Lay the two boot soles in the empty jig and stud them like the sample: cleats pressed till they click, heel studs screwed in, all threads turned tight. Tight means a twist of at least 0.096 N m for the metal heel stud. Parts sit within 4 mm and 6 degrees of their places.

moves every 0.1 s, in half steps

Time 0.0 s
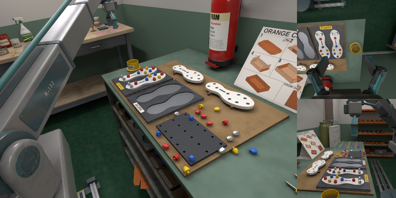C533 R442551527500600500456500590096e440502503

hold
R517502497500506500500
R539506492500514500500
R569512485503524499500
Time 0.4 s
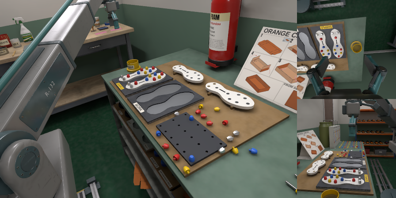C533 R446552526500600500460500592096e442502503

R590518480504534501478
R601522477504542501500
R606524476504546501500
R608526477503546499500
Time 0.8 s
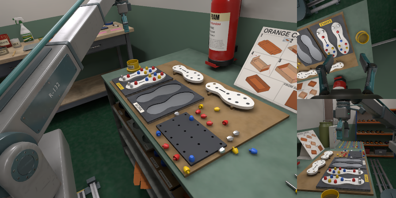C533 R461555523500600502480498598074e456505498

R608528477503546499500
R608530477503546499500
R608532477503546499500
R606534476503546499500
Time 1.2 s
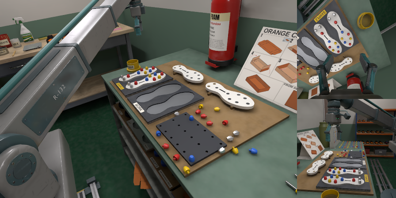C533 R482561519501600504511496599074e472510494

R608536477503546499500
R606538476503546499500
R606540476503546499500
R606544476502546501500
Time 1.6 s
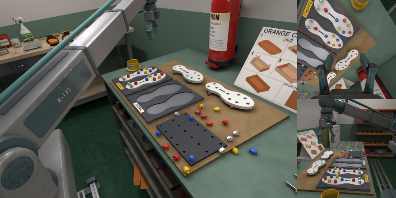C533 R498567515502600505535495594074e488516490

R604548477502546501500
R602554478502546501500
R601558477502546501500
R599562476499546502500
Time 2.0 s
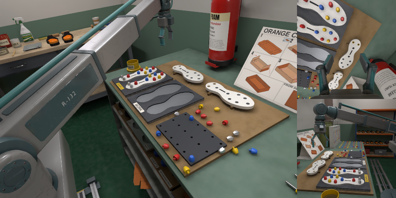C533 R518577511502600505562494578074e504523486

R598570478499546502500
R591582481498546503500
R583592483498546503500
R570598484496544502500
